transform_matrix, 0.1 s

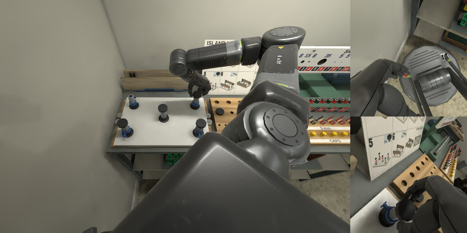R 295 -479 948, -1 -1 -100, -52 -85 1, 47, tips 14 15 124, 24 77 125, 6 77 125, -10 43 56, -22 42 51. L 101 145 789, -61 -35 -71, -75 -2 66, 96, tips 15 12 123, 21 -106 124, 4 -106 125, -13 -107 122, -28 -104 102. Base. Head -46 54. Camera 47 -55 1418, 40 -42 -81, -72 -69 1
right matrix: 0.854 -0.521 -0.014 0.295 -0.521 -0.854 -0.005 -0.479 -0.009 0.012 -1.000 0.948; gripper: 0.047; thumb: 0.014 0.015 0.124; index: 0.024 0.077 0.125; middle: 0.006 0.077 0.125; ring: -0.010 0.043 0.056; little: -0.022 0.042 0.051
left matrix: 0.250 -0.754 -0.608 0.101 -0.935 -0.024 -0.355 0.145 0.253 0.657 -0.710 0.789; gripper: 0.096; thumb: 0.015 0.012 0.123; index: 0.021 -0.106 0.124; middle: 0.004 -0.106 0.125; ring: -0.013 -0.107 0.122; little: -0.028 -0.104 0.102
base: 0.000 0.000 0.000
head: -0.803 0.942

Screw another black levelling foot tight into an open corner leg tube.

right matrix: 0.999 -0.050 0.000 0.295 -0.050 -0.999 0.004 -0.480 0.000 -0.004 -1.000 0.948; gripper: 0.054; thumb: 0.014 0.011 0.124; index: 0.024 0.081 0.125; middle: 0.006 0.080 0.125; ring: -0.010 0.041 0.062; little: -0.022 0.041 0.054
left matrix: 0.250 -0.754 -0.608 0.100 -0.934 -0.023 -0.356 0.145 0.254 0.657 -0.710 0.789
head: -0.801 0.939
